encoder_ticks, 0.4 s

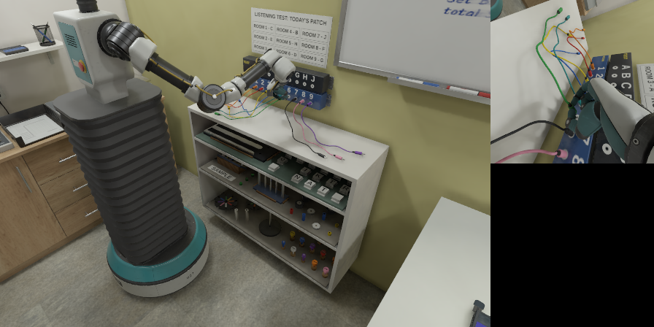R joints 33 38 76 68 -84 -103, 572 -422 970, 55 -12 -83, 7 99 -10, 1, tips 16 35 107, 18 57 109, 6 45 62, -11 43 56, -22 42 51. Torso joints 408. Base. Camera -493 -1199 1549, 59 56 -58, 68 -73 -3
2429,2476,2914,2823,1089,872,1,16,35,107,18,57,109,6,45,62,-11,43,56,-22,42,51,408,0,0,2048

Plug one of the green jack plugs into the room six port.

2469,2463,2824,2853,1080,772,0,18,44,102,20,48,103,6,46,62,-11,44,55,-21,42,51,408,0,0,2048
